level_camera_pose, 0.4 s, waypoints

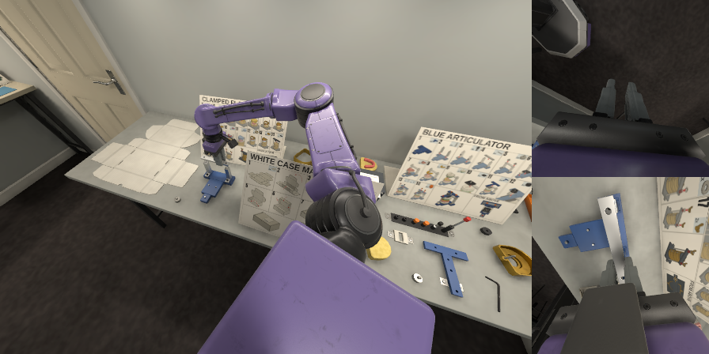R -189 541 512, -1 100 0, 32 0 95, 17. L -520 462 -183, 0 100 0, -99 0 -16, 20. Base. Head -53 52. Camera 673, 0 79 62, 100 0 0
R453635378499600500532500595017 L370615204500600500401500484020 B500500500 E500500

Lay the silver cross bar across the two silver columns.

R452637378499600500533500595000 L370615204501600500401501484020 E501500
